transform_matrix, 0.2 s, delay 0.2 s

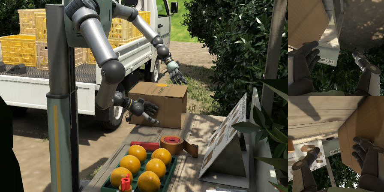R 417 -96 93, 83 32 -45, -25 95 21, 90, tips 0 -54 145, 23 53 147, 0 53 146, -23 53 146. L 545 332 177, 57 -35 -74, 33 93 -18, 90, tips 0 55 145, 23 -53 146, 0 -52 146, -23 -53 146. Base. Camera 544 -1744 683, -11 95 -28, 99 12 3
right matrix: -0.494 -0.247 0.834 0.417 0.067 0.945 0.319 -0.096 -0.867 0.213 -0.451 0.093; gripper: 0.090; thumb: 0.000 -0.054 0.145; index: 0.023 0.053 0.147; middle: 0.000 0.053 0.146; ring: -0.023 0.053 0.146
left matrix: -0.748 0.332 0.574 0.545 0.144 0.926 -0.348 0.332 -0.647 -0.177 -0.741 0.177; gripper: 0.090; thumb: 0.000 0.055 0.145; index: 0.023 -0.053 0.146; middle: 0.000 -0.052 0.146; ring: -0.023 -0.053 0.146
base: 0.000 0.000 0.000

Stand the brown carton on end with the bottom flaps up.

right matrix: -0.494 -0.247 0.833 0.417 0.069 0.945 0.321 -0.096 -0.866 0.216 -0.450 0.092; gripper: 0.089
left matrix: -0.541 0.454 0.708 0.485 0.073 0.864 -0.498 0.336 -0.838 -0.218 -0.501 0.090; thumb: 0.000 0.055 0.144; index: 0.023 -0.054 0.146
base: 0.000 0.000 0.001
